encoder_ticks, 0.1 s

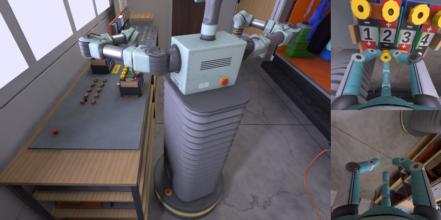R joints 117 85 -105 126 -123 122 108, 328 -422 232, 0 0 -100, 33 94 0, 34, tips 0 -25 146, 22 12 147, -22 12 147. L joints 92 51 -94 116 -123 105 46, 442 244 163, 0 0 -100, 97 25 0, 21, tips 0 18 146, 16 -10 146, -17 -8 147. Torso joints 381. Base. Camera -640 439 729, 72 -27 -64, -35 -94 1
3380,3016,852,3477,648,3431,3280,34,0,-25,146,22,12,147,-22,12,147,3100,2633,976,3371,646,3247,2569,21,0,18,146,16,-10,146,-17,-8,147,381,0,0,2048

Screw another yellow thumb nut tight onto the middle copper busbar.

3380,3016,852,3478,648,3432,3281,35,0,-25,146,22,13,147,-22,13,147,3144,2632,918,3371,682,3200,2150,6,0,11,143,6,-3,141,-4,-4,141,381,0,0,2048
